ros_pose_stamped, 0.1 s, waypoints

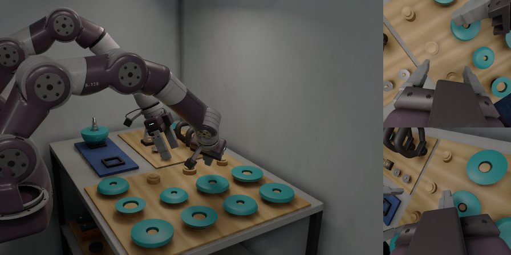R 618 -66 91, 38 52 -76, 62 -76 -21, 0. L 532 26 108, 29 -27 -92, -68 -73 0, 84. Base. Camera 24 -967 579, 48 81 -33, 86 -51 1
right_pose: {position: {x: 0.6181, y: -0.0664, z: 0.0906}, orientation: {x: -0.896, y: -0.281, z: -0.277, w: 0.203}}
right_gripper: {position: 0.0000}
left_pose: {position: {x: 0.5316, y: 0.0264, z: 0.1084}, orientation: {x: 0.910, y: -0.361, z: 0.189, w: 0.074}}
left_gripper: {position: 0.0838}
base: {forward: 0.0000, left: 0.0000, turn_left: 0.000}

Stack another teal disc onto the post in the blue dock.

right_pose: {position: {x: 0.6476, y: -0.1506, z: 0.0810}, orientation: {x: -0.907, y: -0.260, z: -0.270, w: 0.191}}
right_gripper: {position: 0.0004}
left_pose: {position: {x: 0.5681, y: -0.0473, z: 0.0760}, orientation: {x: 0.876, y: -0.435, z: 0.185, w: 0.095}}
base: {forward: -0.0001, left: 0.0000, turn_left: 0.000}
